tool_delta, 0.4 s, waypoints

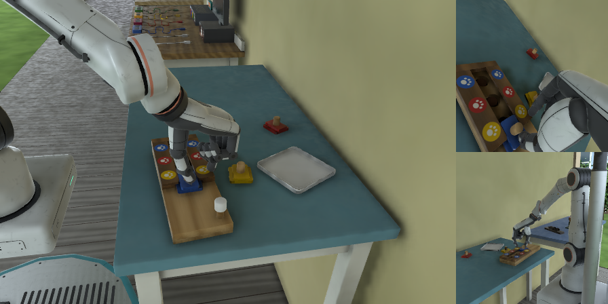R -44 425 598, 2 100 2, 70 -3 71, 20, tips 21 38 176, 22 96 178, 9 62 105, -14 57 93, -30 56 84. Base. Camera 489, 2 54 84, 100 -3 0

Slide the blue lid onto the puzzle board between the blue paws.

R623565501499500500499t500500500i500499500m499500500r500499499l500500500 B500500500
